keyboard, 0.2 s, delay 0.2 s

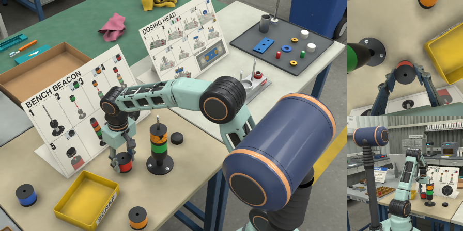R -174 1057 838, 0 100 0, -66 0 -75, 55. Base. Camera 1100, 0 71 71, 100 0 0

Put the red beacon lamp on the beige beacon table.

> f4 x11
